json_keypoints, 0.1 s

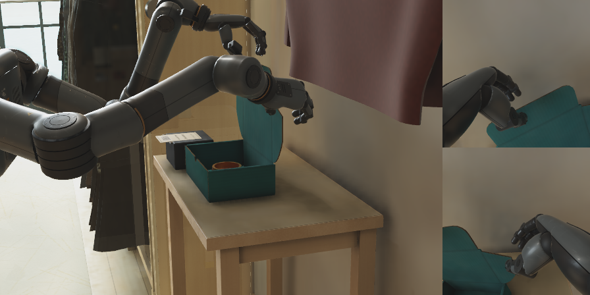R 721 -96 221, 6 77 -63, 100 -2 7, 33, tips 17 22 123, 26 71 124, 6 71 124, -15 71 121. L 681 110 314, 46 -18 -87, -89 -15 -44, 35, tips 17 -21 124, 26 -73 125, 6 -72 125, -15 -73 121. Base. Camera 460 -1446 511, 9 96 -26, 99 -10 -3
{"right": {"points": [714.2, -188.3, 296.8, 695.0, -95.2, 219.0, 747.6, -96.1, 222.8], "thumb": [17.2, 21.9, 123.4], "index": [25.7, 71.2, 124.4], "middle": [5.6, 71.0, 124.5], "ring": [-14.7, 71.1, 121.0]}, "left": {"points": [625.9, 130.8, 419.0, 656.4, 105.6, 302.4, 705.1, 113.7, 326.3], "thumb": [17.0, -21.0, 123.6], "index": [25.8, -72.5, 124.9], "middle": [5.6, -72.4, 124.6], "ring": [-14.9, -72.7, 121.4]}, "base": [0.0, 0.0, 0.000]}

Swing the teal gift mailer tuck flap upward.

{"right": {"points": [714.4, -188.5, 296.7, 695.2, -95.4, 218.8, 747.7, -96.3, 222.6], "thumb": [17.2, 22.2, 123.9], "index": [25.6, 71.2, 124.4], "middle": [5.6, 70.4, 124.4], "ring": [-15.2, 71.1, 121.1]}, "left": {"points": [628.7, 125.7, 401.9, 659.3, 100.5, 285.3, 708.3, 108.6, 309.5], "thumb": [17.1, -20.5, 123.5], "index": [25.7, -72.6, 124.9], "middle": [5.6, -72.1, 124.5], "ring": [-14.8, -72.8, 121.3]}, "base": [-0.1, 0.0, 0.000]}
